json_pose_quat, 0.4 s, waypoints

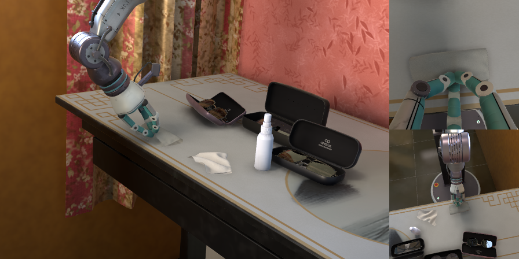R 377 -37 26, 62 -8 -78, -47 -84 -29, 0, tips 0 -5 123, 5 3 124, -7 4 128. Camera -302 -1042 460, 59 74 -34, 80 -60 6
{"arm": {"position": [0.377, -0.037, 0.026], "rotation": [0.059, -0.902, 0.280, -0.325], "gripper": 0.000, "thumb": [0.000, -0.005, 0.123], "index": [0.005, 0.003, 0.124], "middle": [-0.007, 0.004, 0.128]}}

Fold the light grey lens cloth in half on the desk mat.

{"arm": {"position": [0.372, -0.039, 0.030], "rotation": [0.058, -0.902, 0.280, -0.324], "gripper": 0.023, "thumb": [0.000, -0.021, 0.123], "index": [0.018, 0.011, 0.122], "middle": [-0.018, 0.010, 0.122]}}
